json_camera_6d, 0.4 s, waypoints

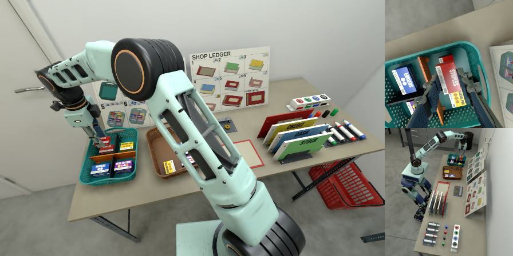R -371 44 665, 0 66 75, -17 -74 65, 33. Base. Camera 616, 0 -66 -75
{"arm": {"position": [-0.371, 0.044, 0.665], "rotation": [-0.986, 0.126, -0.113, -0.169, -0.740, 0.651], "gripper": 0.033}, "base": [0.000, 0.000, 0.000]}

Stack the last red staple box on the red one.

{"arm": {"position": [-0.373, 0.071, 0.697], "rotation": [-0.986, 0.129, -0.107, -0.168, -0.740, 0.651], "gripper": 0.032}, "base": [0.000, 0.000, 0.000]}
